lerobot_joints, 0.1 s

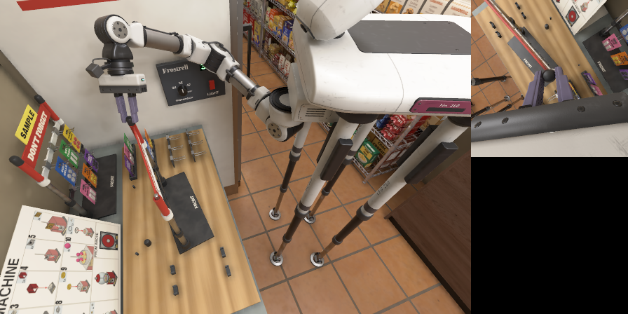R joints 43 108 -62 87 127 -95 -34, 717 125 1261, -2 47 -88, 100 4 0, 20. Torso joints 669. Base. Camera 371 592 1683, 5 -62 -78, -100 -6 -1
{"j1.pos": 43.4, "j2.pos": 108.3, "j3.pos": -61.5, "j4.pos": 86.7, "j5.pos": 126.5, "j6.pos": -95.4, "j7.pos": -34.1, "grip.pos": 18, "t1.pos": 668.7, "forward.pos": 0.0, "left.pos": 0.0, "turn_left.pos": 0.0}

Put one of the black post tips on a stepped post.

{"j1.pos": 43.5, "j2.pos": 108.2, "j3.pos": -61.5, "j4.pos": 86.9, "j5.pos": 126.4, "j6.pos": -95.3, "j7.pos": -34.1, "grip.pos": 31, "t1.pos": 668.7, "forward.pos": -0.1, "left.pos": 0.0, "turn_left.pos": 0.0}
